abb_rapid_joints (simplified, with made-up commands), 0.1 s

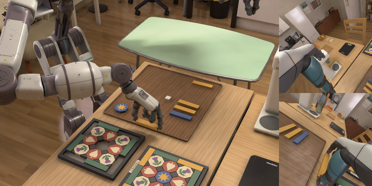R joints 82 45 -80 117 35 -65 55, 655 -63 63, -1 0 -100, 93 36 -1, 65, tips 22 0 153, 21 117 155, 9 55 80. L joints 93 49 -31 106 58 -106 33, 740 325 499, 0 0 -100, -100 0 0, 119, tips 22 14 152, 30 -130 154, 6 -130 154. Torso joints 464. Camera 1594 -889 1135, -62 52 -59, 65 76 -1
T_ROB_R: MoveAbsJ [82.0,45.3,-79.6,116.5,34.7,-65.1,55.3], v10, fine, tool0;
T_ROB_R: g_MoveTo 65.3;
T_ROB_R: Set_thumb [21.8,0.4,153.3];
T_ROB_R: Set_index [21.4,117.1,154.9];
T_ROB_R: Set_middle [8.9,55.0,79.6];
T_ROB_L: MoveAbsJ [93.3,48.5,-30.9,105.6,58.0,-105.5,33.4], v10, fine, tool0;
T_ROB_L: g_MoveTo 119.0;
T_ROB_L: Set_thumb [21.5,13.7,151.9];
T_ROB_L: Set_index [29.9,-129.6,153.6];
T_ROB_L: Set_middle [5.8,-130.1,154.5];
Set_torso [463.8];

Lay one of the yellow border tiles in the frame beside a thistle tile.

T_ROB_R: MoveAbsJ [81.6,51.1,-79.5,118.7,36.8,-62.1,53.3], v300, fine, tool0;
T_ROB_R: g_MoveTo 50.2;
T_ROB_R: Set_thumb [21.7,10.1,153.9];
T_ROB_R: Set_index [22.3,107.6,156.4];
T_ROB_R: Set_middle [8.8,56.0,78.6];
T_ROB_L: MoveAbsJ [93.4,48.5,-30.9,105.6,58.0,-105.6,33.4], v10, fine, tool0;
